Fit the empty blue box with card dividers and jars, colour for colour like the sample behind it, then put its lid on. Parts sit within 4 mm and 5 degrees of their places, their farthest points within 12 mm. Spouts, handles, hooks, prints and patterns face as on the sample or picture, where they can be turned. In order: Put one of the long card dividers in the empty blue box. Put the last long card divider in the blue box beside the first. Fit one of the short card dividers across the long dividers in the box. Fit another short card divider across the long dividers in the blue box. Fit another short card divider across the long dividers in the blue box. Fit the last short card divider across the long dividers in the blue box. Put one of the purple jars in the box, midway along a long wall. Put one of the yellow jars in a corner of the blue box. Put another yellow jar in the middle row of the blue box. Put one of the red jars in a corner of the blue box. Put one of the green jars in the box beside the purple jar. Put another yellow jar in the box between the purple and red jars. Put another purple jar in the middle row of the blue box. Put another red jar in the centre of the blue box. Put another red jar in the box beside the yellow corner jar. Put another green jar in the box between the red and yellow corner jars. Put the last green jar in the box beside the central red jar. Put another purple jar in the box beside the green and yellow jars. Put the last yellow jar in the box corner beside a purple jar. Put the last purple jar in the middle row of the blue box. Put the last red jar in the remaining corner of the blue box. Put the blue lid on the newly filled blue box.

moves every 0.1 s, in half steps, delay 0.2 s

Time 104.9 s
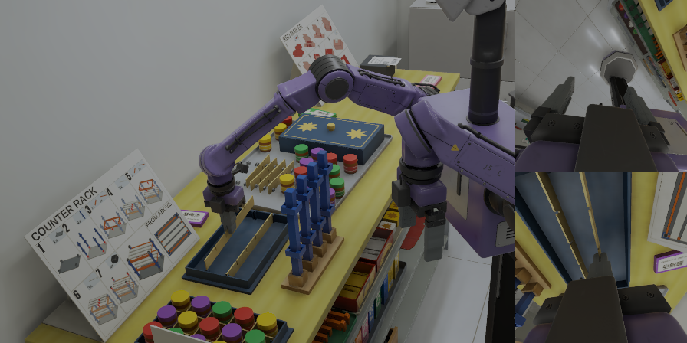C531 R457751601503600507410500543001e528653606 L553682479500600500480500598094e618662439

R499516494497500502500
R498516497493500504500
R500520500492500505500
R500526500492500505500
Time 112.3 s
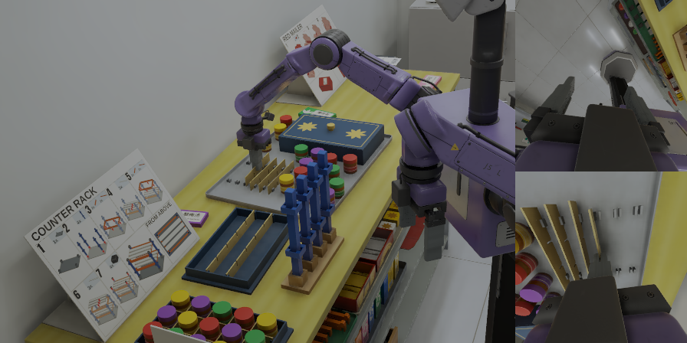C531 R474758696500600500411500545001e534655662 L553682479500600500480500598094e618662439

R500440439500534500500
R500464425499542498500
R498476418500546500500
R499482416499548498500
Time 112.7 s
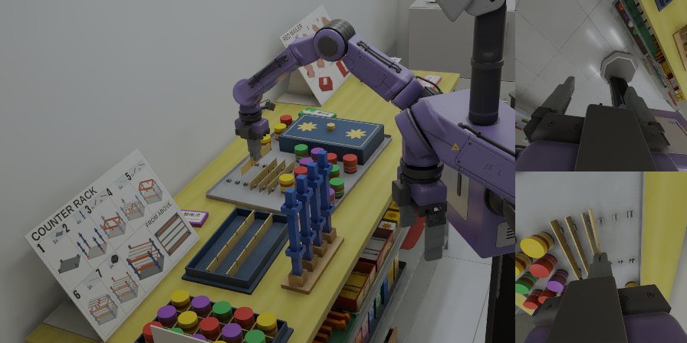C531 R474747689500600500417500556001e536648656 L553682479500600500480500598094e618662440

R499484416500548500500
R499484416500548500500
R499484416500548500500
R499486416499546498500
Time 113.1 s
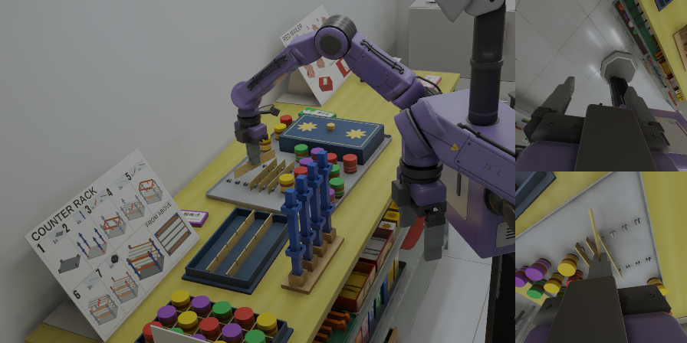C531 R474744676500600500435500576001e536642646 L553682479500600500480500598094e618662440

R499486416499546498500
R499490416499546498500
R499494416500548500500
R501500415498548501500
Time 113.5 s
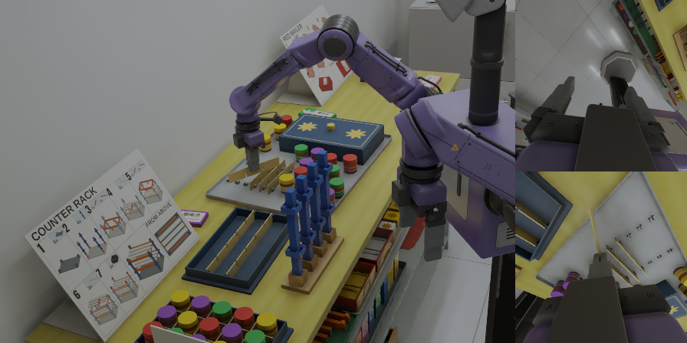C531 R473741662500600500458500591001e536639635 L553682479500600500480500598094e618662440

R499506416498548501500e501500431
R499510416498548501500
R497512417500546500500
R499512416500546500500
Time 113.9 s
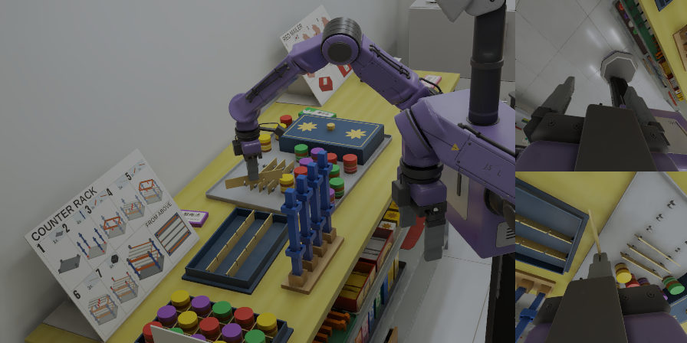C531 R473741648500600500484500599001e537638624 L553682479500600500480500598094e618662440

R499512416499546498500
R499512416500548500500
R499512416500548500500
R498512418500546500500
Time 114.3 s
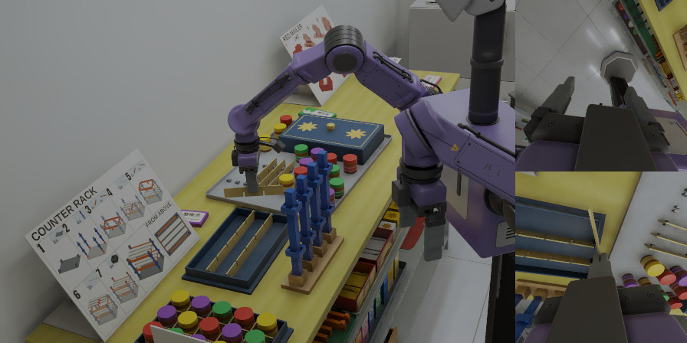C531 R473743634500600500511500599001e537639613 L553682479500600500480500598094e618662439

R500510425498542501500e506508468
R500508439498534501500e505502485
R500506458498524501500e502498496
R500502477
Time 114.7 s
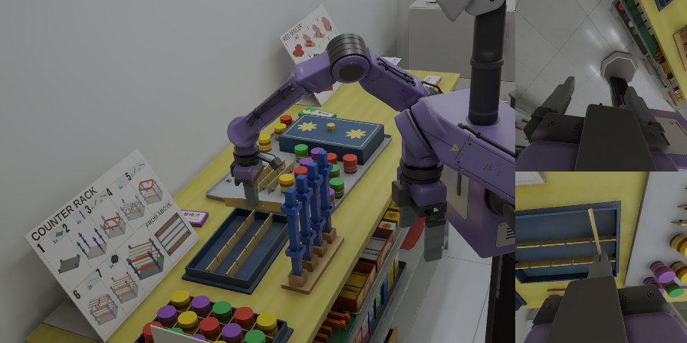C531 R472745620500600500536500593001e538641604 L553682479500600500480500598094e618662439

hold
R501500497
hold
hold
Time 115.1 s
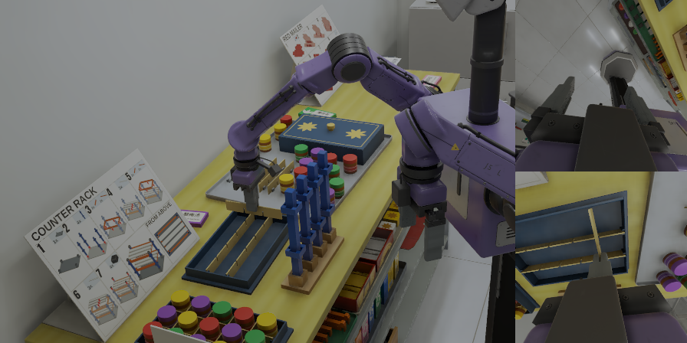C531 R472746616500600500543500590001e539641603 L553682479500600500480500598094e618662439

R501502502497500495500
R501504502496500490500
R500516500494500487500
R500528500494500487500
R502538499496500490500
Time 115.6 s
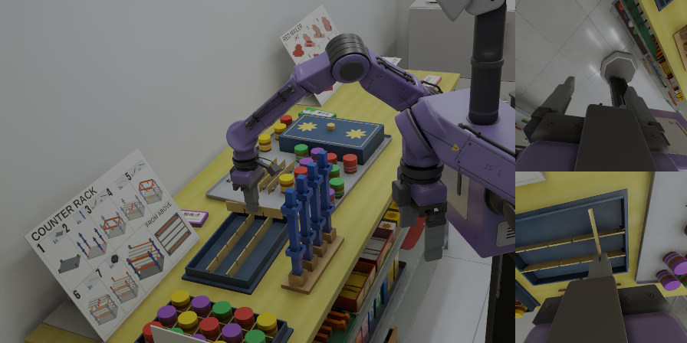C531 R473746617503600499543500590001e538641604 L553682479500600500480500598094e618662439

R500536500
R497528502
R492520503
R495518503502500503500
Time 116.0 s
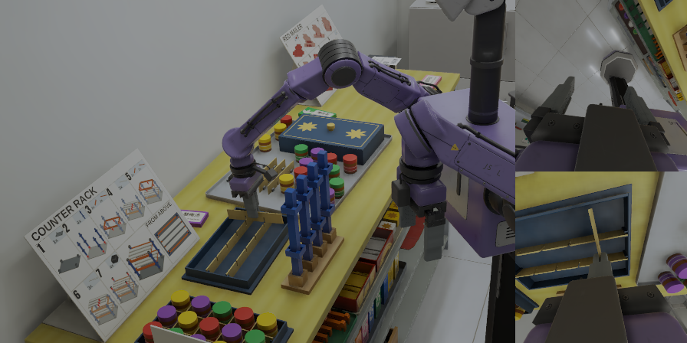C531 R472752616508600497543500590001e534645606 L552682479500600500480500598094e618662439

R498520504503500505500
R501522502504500510500
R503524501504500510500
R502528499504500510500
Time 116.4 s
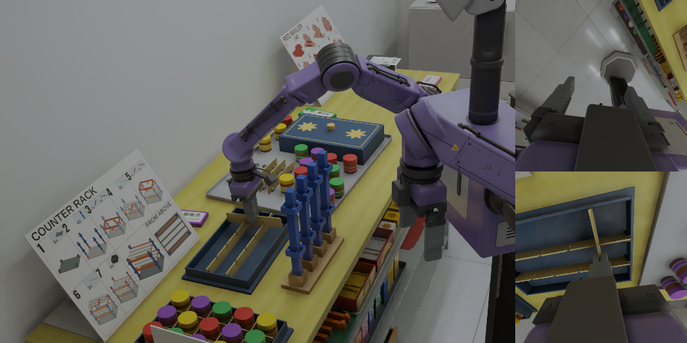C531 R472755617506600498543500590001e532647606 L553682479500600500480500598094e618662439

R502528499504500507500
R502520499
hold
hold
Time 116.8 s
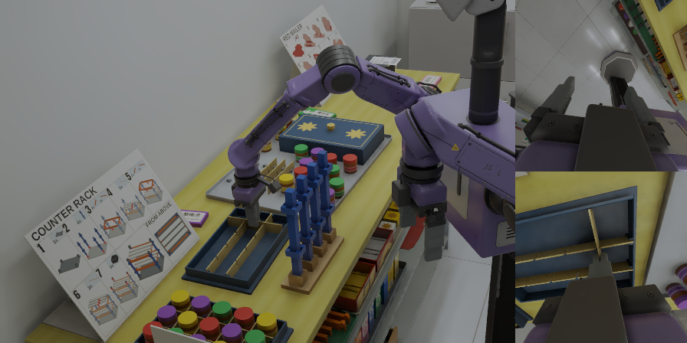C531 R472759617501600500543500590001e533648604 L553682479500600500480500598094e618662439

hold
R500500500500500500516
hold
hold
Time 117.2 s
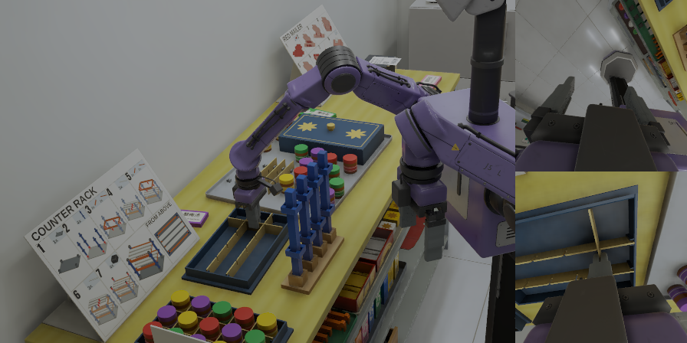C531 R472760617500600500543500590004e533648604 L553682479500600500480500598094e618662439

R500500500
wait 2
R500486500
R501470502
R501440509500496500500
R506422520500490500500
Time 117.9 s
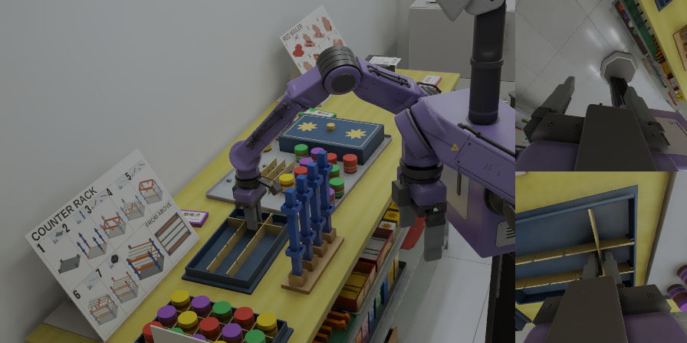C531 R472759617500600500543500590017e533648604 L552682479500600500480500598094e618662439

R510426543500476500500
R517448565499464498500
R519470583499456498500e511470552
R520480589499452498500
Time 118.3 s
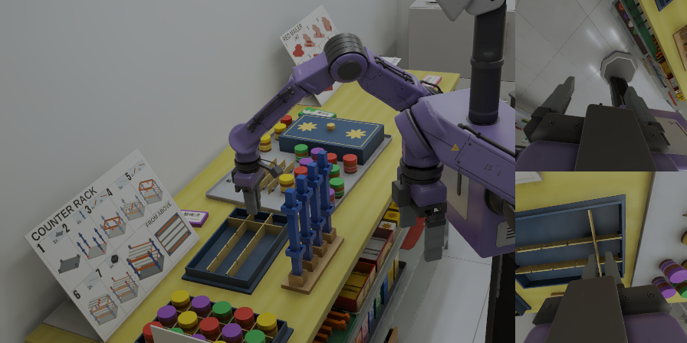C531 R473748620500600500536500593017e537642606 L553682479500600500480500598094e618662439

R521484590500450500500
R520484589500450500500
R522484588500450500500
R520486589502452499500
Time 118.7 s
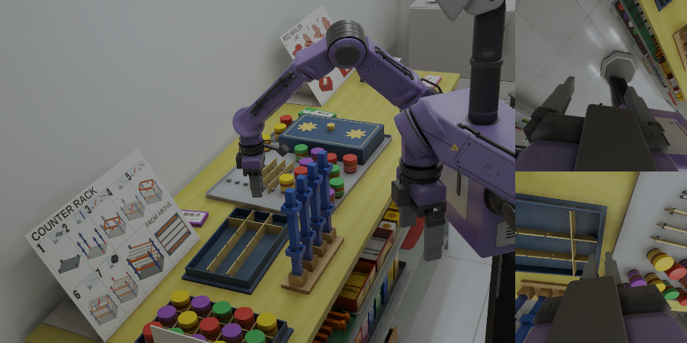C531 R476744635500600500509500600017e539637615 L552682479500600500480500598094e618662439

R520488589502452499500
R521492590502452499500
R522496588500450500500
R523502589500450500500
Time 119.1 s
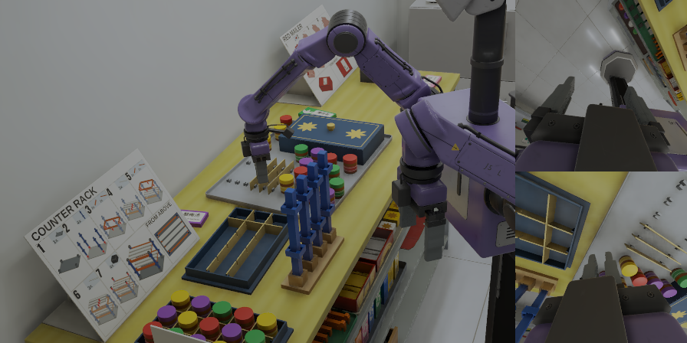C531 R480742649501600500482500598017e541634626 L553682479500600500480500598094e618662439

R522508588500450500500
R521512590500452500500
R520514589500452500500
R520516589501452502500
